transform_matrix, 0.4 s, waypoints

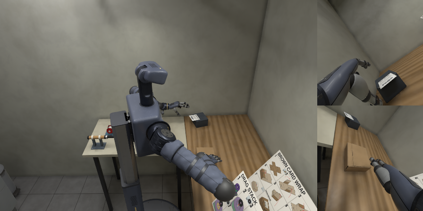R 379 -103 108, 4 3 -100, 81 58 5, 30, tips 56 103 75, 27 144 97, 4 153 103, -18 145 98, -40 122 86. L 450 539 139, 74 -22 -64, -62 18 -77, 96, tips 15 12 123, 24 -105 124, 6 -106 125, -9 -40 66, -21 -39 60. Base. Camera -97 -982 1192, 18 83 -52, 97 -25 -6
right matrix: -0.585 0.810 0.045 0.379 0.811 0.584 0.032 -0.103 0.000 0.055 -0.998 0.108; gripper: 0.030; thumb: 0.056 0.103 0.075; index: 0.027 0.144 0.097; middle: 0.004 0.153 0.103; ring: -0.018 0.145 0.098; little: -0.040 0.122 0.086
left matrix: -0.283 -0.616 0.735 0.450 -0.959 0.180 -0.218 0.539 0.002 -0.767 -0.641 0.139; gripper: 0.096; thumb: 0.015 0.012 0.123; index: 0.024 -0.105 0.124; middle: 0.006 -0.106 0.125; ring: -0.009 -0.040 0.066; little: -0.021 -0.039 0.060
base: 0.000 0.000 0.000

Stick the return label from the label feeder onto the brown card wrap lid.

right matrix: -0.578 0.814 0.056 0.379 0.816 0.577 0.035 -0.103 -0.003 0.066 -0.998 0.108; middle: 0.004 0.154 0.102; ring: -0.018 0.145 0.097
left matrix: -0.283 -0.615 0.736 0.452 -0.959 0.180 -0.218 0.539 0.002 -0.767 -0.641 0.136; gripper: 0.072; thumb: 0.015 -0.005 0.124; index: 0.024 -0.090 0.125; middle: 0.006 -0.091 0.125; little: -0.021 -0.039 0.059
base: 0.000 0.000 -0.001
